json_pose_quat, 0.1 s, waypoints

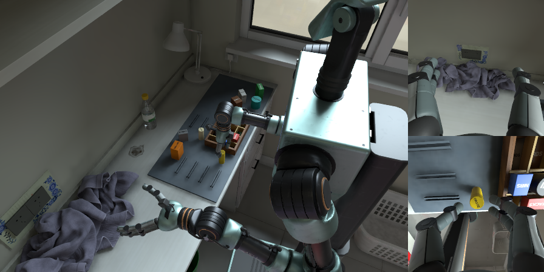R 360 -273 100, 0 0 -100, -12 -99 0, 45, tips 0 -31 145, 12 30 147, -12 30 147. L 481 247 393, 98 0 -19, 0 -100 0, 126, tips 0 75 145, 12 -74 147, -12 -74 147. Base. Camera 143 615 1210, 22 -63 -74, -95 -31 -1
{"right": {"position": [0.360, -0.273, 0.100], "rotation": [0.001, -0.998, 0.061, -0.001], "gripper": 0.045, "thumb": [0.000, -0.031, 0.145], "index": [0.012, 0.030, 0.147], "middle": [-0.012, 0.030, 0.147]}, "left": {"position": [0.481, 0.247, 0.393], "rotation": [0.002, 0.772, 0.000, 0.636], "gripper": 0.126, "thumb": [0.000, 0.075, 0.145], "index": [0.012, -0.074, 0.147], "middle": [-0.012, -0.074, 0.147]}, "base": [0.000, 0.000, 0.000]}

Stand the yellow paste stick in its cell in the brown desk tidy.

{"right": {"position": [0.361, -0.274, 0.084], "rotation": [-0.004, -0.998, 0.057, -0.004], "gripper": 0.036, "thumb": [0.000, -0.027, 0.145], "index": [0.012, 0.025, 0.147], "middle": [-0.012, 0.025, 0.147]}, "left": {"rotation": [0.001, 0.774, 0.000, 0.633]}}
